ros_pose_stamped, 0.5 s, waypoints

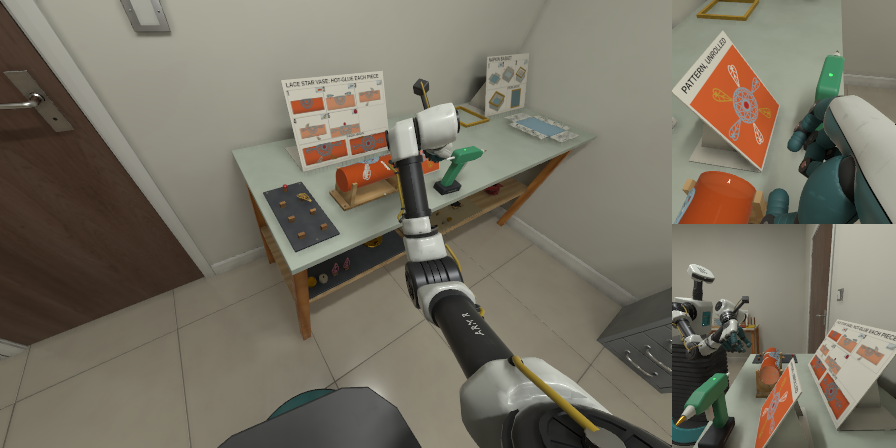R 643 -482 174, 60 1 -80, 6 -100 3, 22, tips 16 22 106, 16 75 109, 6 43 74, -10 40 66, -21 39 59. Base. Camera 166 -34 502, 62 -27 -74, -34 -94 6
pose: {position: {x: 0.6426, y: -0.4817, z: 0.1742}, orientation: {x: 0.947, y: 0.033, z: 0.318, w: 0.006}}
gripper: {position: 0.0219}
thumb: {thumb_x: 0.0162, thumb_y: 0.0221, thumb_z: 0.1058}
index: {index_x: 0.0162, index_y: 0.0747, index_z: 0.1090}
middle: {middle_x: 0.0064, middle_y: 0.0434, middle_z: 0.0737}
ring: {ring_x: -0.0101, ring_y: 0.0403, ring_z: 0.0658}
little: {little_x: -0.0212, little_y: 0.0392, little_z: 0.0595}
base: {forward: 0.0000, left: 0.0000, turn_left: 0.000}

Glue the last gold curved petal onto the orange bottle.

pose: {position: {x: 0.6865, y: -0.2799, z: 0.1481}, orientation: {x: 0.980, y: 0.182, z: 0.060, w: -0.052}}
thumb: {thumb_x: 0.0163, thumb_y: 0.0217, thumb_z: 0.1062}
index: {index_x: 0.0162, index_y: 0.0727, index_z: 0.1080}
middle: {middle_x: 0.0064, middle_y: 0.0434, middle_z: 0.0740}
little: {little_x: -0.0215, little_y: 0.0392, little_z: 0.0597}
base: {forward: -0.0001, left: 0.0000, turn_left: 0.000}
